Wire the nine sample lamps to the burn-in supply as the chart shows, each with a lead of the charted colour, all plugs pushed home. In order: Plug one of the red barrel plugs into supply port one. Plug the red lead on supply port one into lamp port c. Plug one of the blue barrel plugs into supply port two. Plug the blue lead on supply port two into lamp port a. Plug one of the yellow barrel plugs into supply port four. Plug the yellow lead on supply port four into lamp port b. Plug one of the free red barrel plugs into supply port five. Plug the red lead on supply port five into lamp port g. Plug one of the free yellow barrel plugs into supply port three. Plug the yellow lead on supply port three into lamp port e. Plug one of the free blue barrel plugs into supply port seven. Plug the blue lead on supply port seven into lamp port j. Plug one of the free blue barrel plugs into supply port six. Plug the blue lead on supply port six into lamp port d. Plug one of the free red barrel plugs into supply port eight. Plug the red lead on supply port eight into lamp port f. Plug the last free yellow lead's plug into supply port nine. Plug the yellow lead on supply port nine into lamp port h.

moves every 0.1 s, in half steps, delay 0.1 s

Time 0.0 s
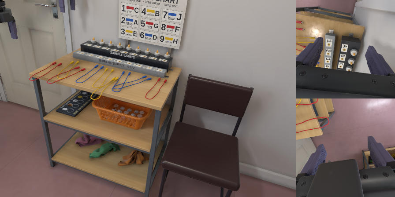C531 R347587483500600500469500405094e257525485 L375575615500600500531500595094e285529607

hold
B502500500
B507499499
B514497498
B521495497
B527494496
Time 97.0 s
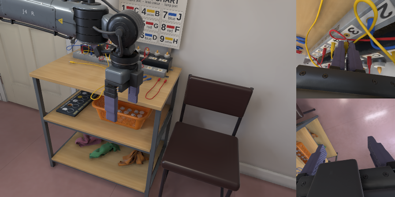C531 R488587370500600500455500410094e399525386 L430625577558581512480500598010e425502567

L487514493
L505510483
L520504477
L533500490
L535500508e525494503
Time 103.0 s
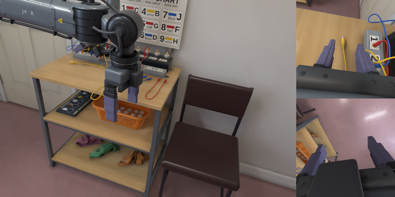C531 R488587369500600500455500410094e399525386 L403620561429565527534499594045e455501558

L500532500
L501516502
hold
hold
hold
L485506504501502502482
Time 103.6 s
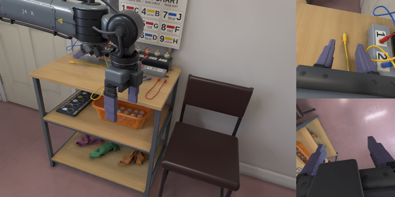C531 R488587370500600500455500410094e399525386 L403627561428564526534500594045e453509551

L470514511502504503500
L457528513501508504500
L454540516501510504500
L464542513502508503500
L477538510501504502500
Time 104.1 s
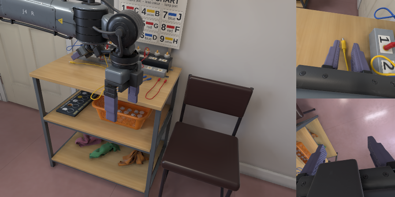C531 R488587370500600500455500410094e399525386 L394633564427561531539500592027e447516544

L491528505
L497516502
hold
L501502502
L500500500500500500473
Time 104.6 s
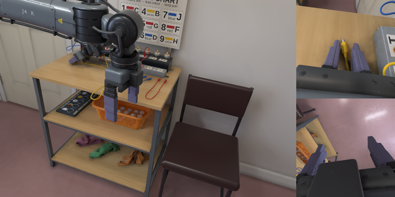C531 R488587369500600500455500410094e399525386 L391639565427560532541500591027e441523535

hold
L500500500
hold
hold
hold
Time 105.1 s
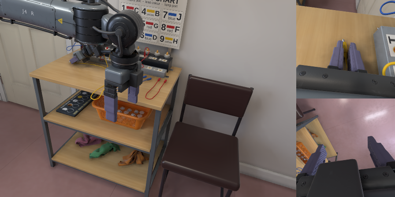C531 R488587370500600500455500410094e399525386 L391639565427560532540500591011e441523535

hold
hold
L500492500
L498482501
L500462503
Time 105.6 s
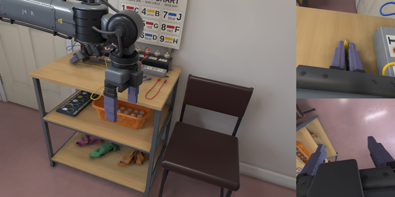C531 R488587369500600500455500410094e399525386 L391638565427560532541500591010e442522536

L501444502499498498500
L505430503498498494500
L507418502495496491500e535412590
L514410502492494486500e534394588
L527406505490492480500
